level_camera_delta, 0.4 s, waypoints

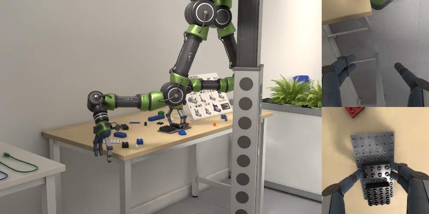R 86 499 2260, 3 100 -2, 76 -3 -65, 57, tips 0 -36 144, 12 38 146, -12 38 146. L -243 508 1676, 0 100 0, 53 0 -85, 88, tips 0 53 145, 12 -52 146, -12 -52 146. Base. Camera 1310, 0 17 98, 100 0 0

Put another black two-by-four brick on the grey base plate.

R501519500498500497485t500529491i500473494m500473494 L500500500500500500501t500500499i500500500m500500500 B500500500
